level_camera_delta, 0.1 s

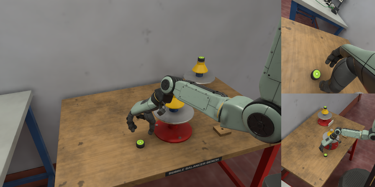R -16 583 681, 0 100 0, -92 0 39, 58, tips 19 18 148, 31 95 150, 8 95 150, -13 48 79. Base. Camera 669, -2 51 86, 100 4 0

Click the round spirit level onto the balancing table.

R494530492500500500499t500501500i500498500m500498500r500500500 B500500500
